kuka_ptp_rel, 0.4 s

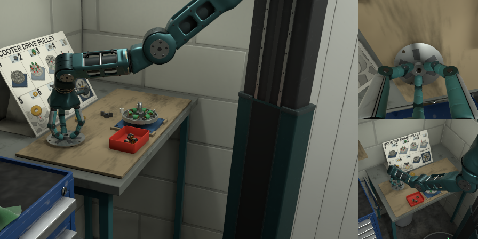R joints 39 40 42 -40 -71 -100, 446 -381 37, 0 0 -100, 32 95 0, 24, tips 0 -20 152, 19 11 152, -17 10 152. Torso joints 845. Base. Camera 1057 730 594, -66 -66 -37, -72 69 6

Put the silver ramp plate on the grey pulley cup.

PTP_REL {A1 1.41, A2 -6.61, A3 18.03, A4 2.33, A5 -7.78, A6 -8.97}
GRIP(9.5)
